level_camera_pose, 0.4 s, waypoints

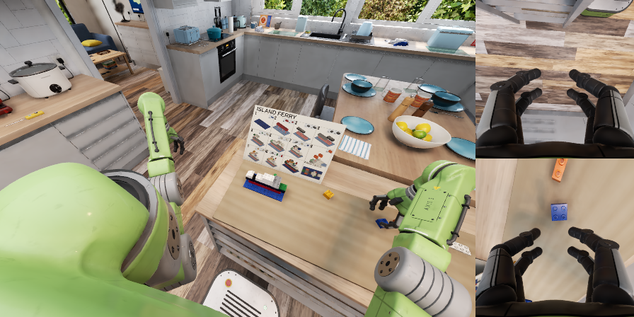R 554 598 239, -1 100 0, 5 0 -100, 43, tips 18 -29 147, 18 29 146, -18 30 146, -18 -30 147. L -295 538 496, 0 100 0, -42 0 -91, 43, tips 18 30 146, 18 -29 146, -18 -30 146, -18 30 147. Base. Camera 684, 0 75 66, 100 0 0
R638649310499600500505500400043t500500500i500500500m500500500r500500500 L426634374500600500458500409043t500500500i500500500m500500500r500500500 B500500500

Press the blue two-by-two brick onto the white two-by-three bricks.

R644656308500600500508500400043t500501500m500499500 L426634374500600500458500409044m500501500r500501500
